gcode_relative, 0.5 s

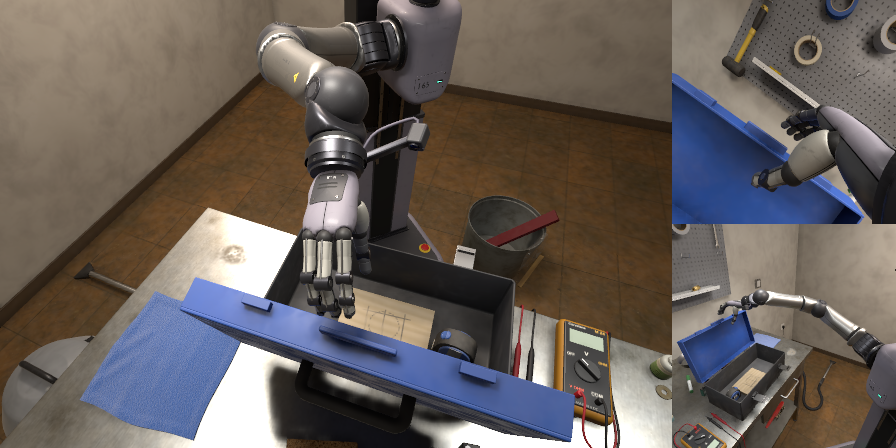R 665 -443 357, 51 -1 -86, 69 -59 42, 68, tips 13 -1 104, 17 80 105, 3 80 105, -11 80 103. Camera 858 -530 693, -62 22 -75, 37 93 -3

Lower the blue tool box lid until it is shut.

G91 G1 X20.3 Y-27.9 Z-53.0 A1.9 B1.5 C0.2 S68.4
